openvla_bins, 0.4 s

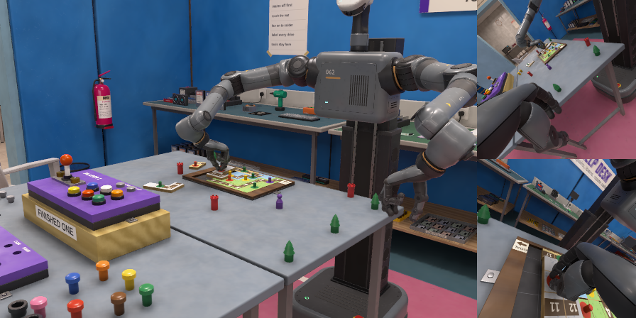R -75 31 1751, 12 92 38, 90 -26 35, 0, tips 17 42 122, 25 58 125, 6 50 123, -14 43 56. L 396 128 1073, -1 97 25, 65 20 -74, 34, tips 17 -21 123, 26 -72 125, 6 -72 125, -13 -40 66. Base. Camera 511, 0 -97 -25

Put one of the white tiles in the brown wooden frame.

130 136 131 119 126 136 0 128 128 128 128 129 128 128 128 128 128 128 128 128 128 128 128 128 128 93 128 128 128 128 128 128 128 128 128 128 128 128 128 128 128
